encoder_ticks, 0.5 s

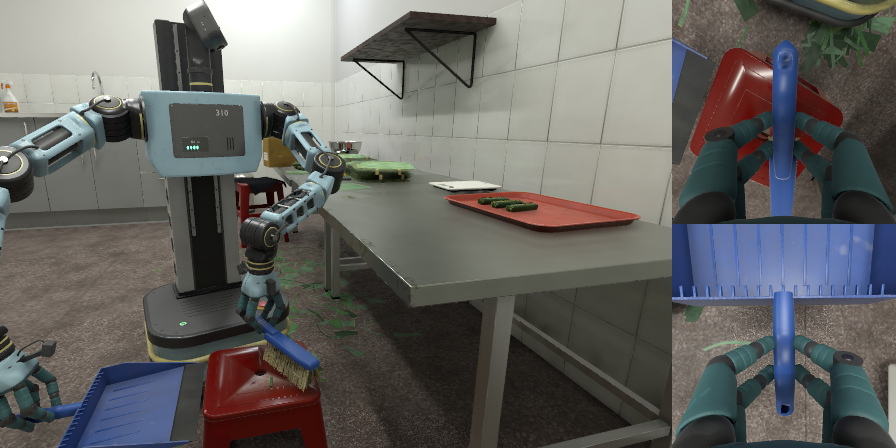R joints 54 53 -107 50 137 -42 -16, 444 -411 281, 10 35 -93, 97 -25 1, 15, tips 19 -15 130, 19 16 131, -19 16 131, -19 -15 131. L joints 59 13 -92 72 66 -73 -12, 442 21 358, -6 -2 -100, -27 96 0, 15, tips 18 15 130, 19 -16 131, -19 -16 131, -19 15 131. Torso joints 338. Camera 1252 -223 806, -85 47 -24, 48 88 0
2667,2649,829,2615,3612,1569,1861,15,19,-15,130,19,16,131,-19,16,131,-19,-15,131,2715,2197,998,2865,2801,1220,1915,15,18,15,130,19,-16,131,-19,-16,131,-19,15,131,338

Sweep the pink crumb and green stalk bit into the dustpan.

2688,2661,805,2647,3620,1580,1871,0,19,14,113,19,-28,95,-19,-29,95,-19,28,98,2695,2183,990,2832,2787,1245,1907,0,18,-13,115,19,28,96,-19,29,95,-19,-30,96,338
